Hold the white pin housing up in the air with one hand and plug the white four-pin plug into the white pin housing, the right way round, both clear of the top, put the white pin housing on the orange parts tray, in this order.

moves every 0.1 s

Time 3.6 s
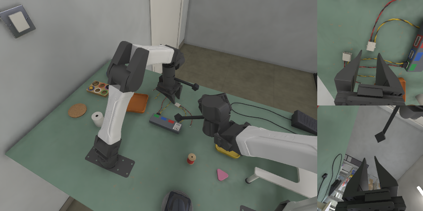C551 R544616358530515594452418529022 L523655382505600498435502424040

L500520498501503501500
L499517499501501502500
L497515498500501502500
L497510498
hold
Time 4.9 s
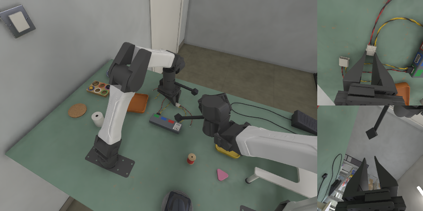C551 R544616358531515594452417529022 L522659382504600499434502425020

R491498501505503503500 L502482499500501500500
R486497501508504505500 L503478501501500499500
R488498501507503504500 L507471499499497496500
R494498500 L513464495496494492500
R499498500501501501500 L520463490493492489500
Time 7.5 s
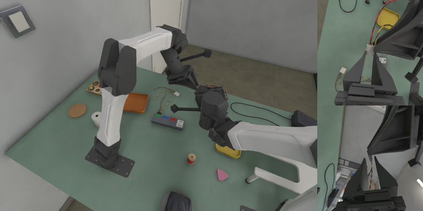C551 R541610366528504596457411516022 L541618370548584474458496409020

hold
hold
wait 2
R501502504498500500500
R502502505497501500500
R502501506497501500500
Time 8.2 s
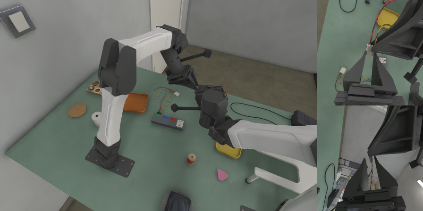C551 R542610367528506596457411518022 L541618370548584474458496409020

R501501505497501500500
R501501504
hold
hold
R500500501500500500478
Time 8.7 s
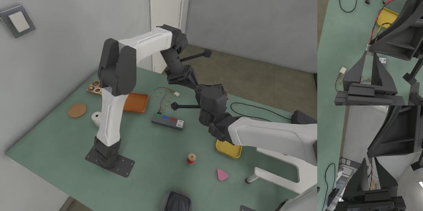C551 R542610368529508595457412520022 L541618370548584474458496409020

hold
hold
R502502502499501499500
L500496501500500499520
L500496500
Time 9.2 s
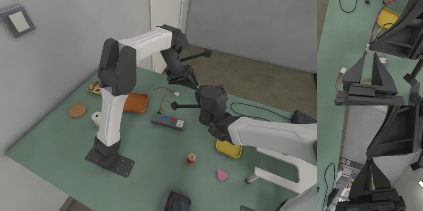C551 R542610368529508595457412520005 L541618370548584474458496409021

hold
hold
L498498501
L489500505
R501501498 L480505511501500501500
R501495483501499500500 L478516520505503506500
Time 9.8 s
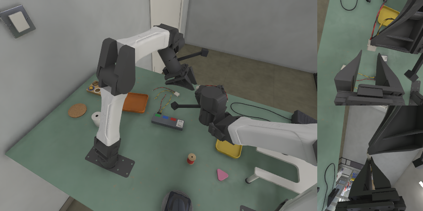C551 R541610368529508596457412520005 L537619372548584474458496409040

R503489470503498500500 L483525527509506511500
R502489474503498500500 L490531529511509514500
R501494489 L493532528511509514500
L490532531511509515500
L487530532511509515500
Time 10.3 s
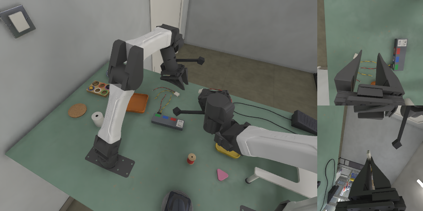C551 R542607360527506596457411517005 L531632386526595485447501415040

L486529534512510515500
L485527532511510514500
R500498498 L485527529509508512500
L487527524506507510500
L491525514503504507500
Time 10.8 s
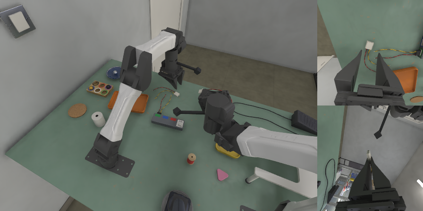C551 R542607360527506596457411517005 L525644399505600499435503424040

L496522505500502504500
L498514501
L498507501499500501500
hold
hold
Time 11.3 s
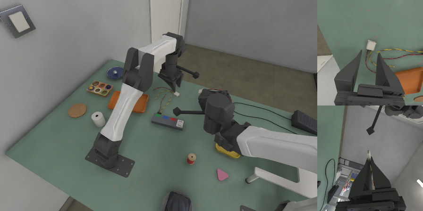C551 R542607360527506596457411517005 L524651402500600500433500426040

L501504500500501501500
L503507498501503501500
L502512498501503501500
L501516497501504501500
L501517497501503500500
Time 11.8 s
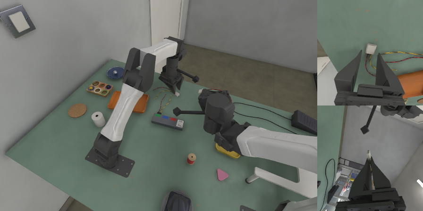C551 R542607360527506596457411517005 L524656401499600501430500429040

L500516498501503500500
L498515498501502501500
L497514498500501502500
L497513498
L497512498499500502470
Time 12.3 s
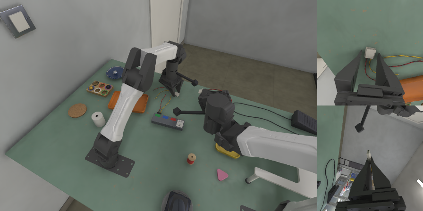C551 R542607360527506596457411517005 L524660401499600502429501430038

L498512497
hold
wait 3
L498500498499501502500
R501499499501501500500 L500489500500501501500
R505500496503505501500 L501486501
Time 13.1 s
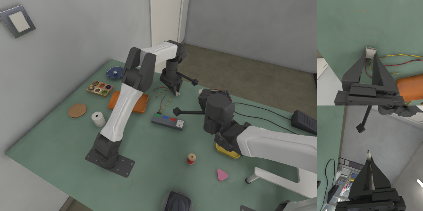C551 R542607360527505596457412517005 L524657400499600502428501430023

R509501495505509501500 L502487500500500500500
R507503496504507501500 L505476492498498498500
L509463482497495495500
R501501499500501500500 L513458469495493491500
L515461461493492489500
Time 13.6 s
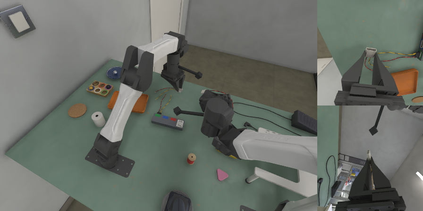C551 R545607358535501594459410516005 L527645394506600498433502426023

L514465457491491487500
L512467457491491487500
L510465457491491486500
L509464461492492486500
L509466465493493487500
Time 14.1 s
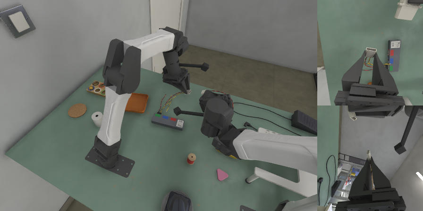C551 R545608358535501594459410517005 L533630376526596487444504417023

L510472472494496491500
L512481480496498495500
L511490487
L508495493
hold
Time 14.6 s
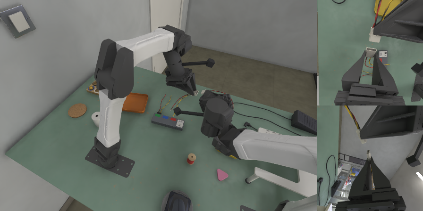C551 R545608358535501594459410517005 L538621365536591481449503414023

hold
hold
L501496500
R498500501500499499500
R495501503499497498500
R491502504498496497500
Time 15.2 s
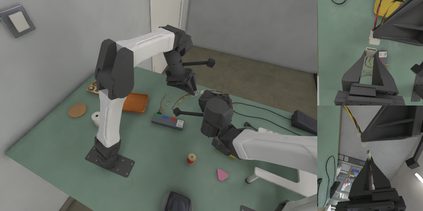C551 R545608359534501594458411517005 L538621365537591481449503414023

R491502505497496496500
R492502505498497496500
R492503503499498498500
R494503502
hold
